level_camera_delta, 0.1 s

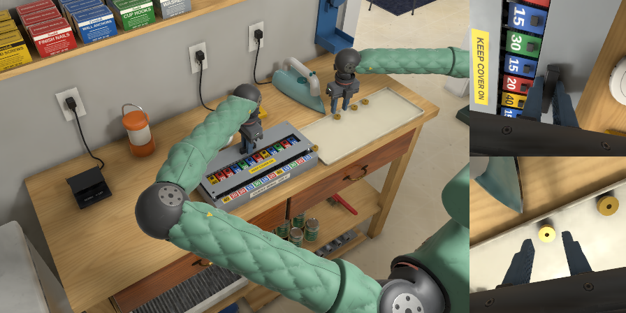R 361 1012 1220, 0 100 0, 93 0 37, 38. L 10 973 980, 0 100 0, -54 0 84, 14. Base. Camera 1066, -2 72 70, 100 3 0

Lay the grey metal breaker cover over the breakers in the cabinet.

R500500500 L500504500500500500492 B500500500
